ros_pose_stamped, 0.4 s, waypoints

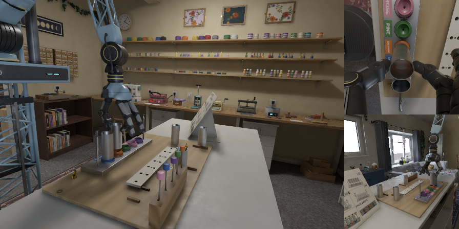R 533 164 158, 1 0 -100, 100 8 1, 38, tips 0 -31 175, 30 99 175, 0 29 178, -30 95 177. Base. Camera 1042 -391 369, -42 88 -21, 90 44 5
pose: {position: {x: 0.5328, y: 0.1637, z: 0.1579}, orientation: {x: 0.678, y: 0.735, z: 0.003, w: 0.002}}
gripper: {position: 0.0375}
thumb: {thumb_x: 0.0000, thumb_y: -0.0315, thumb_z: 0.1752}
index: {index_x: 0.0303, index_y: 0.0991, index_z: 0.1749}
middle: {middle_x: 0.0000, middle_y: 0.0294, middle_z: 0.1777}
ring: {ring_x: -0.0303, ring_y: 0.0948, ring_z: 0.1765}
base: {forward: 0.0000, left: 0.0000, turn_left: 0.000}

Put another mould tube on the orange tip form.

pose: {position: {x: 0.5354, y: 0.1626, z: 0.1466}, orientation: {x: 0.678, y: 0.735, z: 0.003, w: 0.001}}
gripper: {position: 0.0226}
thumb: {thumb_x: 0.0000, thumb_y: -0.0176, thumb_z: 0.1713}
index: {index_x: 0.0303, index_y: 0.0995, index_z: 0.1748}
middle: {middle_x: 0.0000, middle_y: 0.0080, middle_z: 0.1713}
ring: {ring_x: -0.0303, ring_y: 0.0947, ring_z: 0.1766}
base: {forward: 0.0001, left: 0.0000, turn_left: 0.000}
